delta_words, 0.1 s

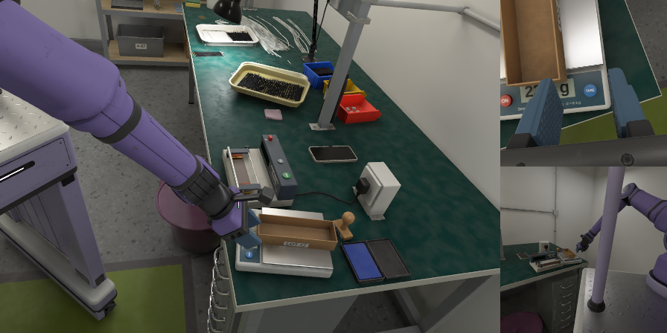R 79 579 443, 66 75 0, 1 -1 -100, 44. Camera 1453, 9 66 75, 99 -13 0

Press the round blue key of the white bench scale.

R left 18 up 41 away 1 tipaway 0 open 40
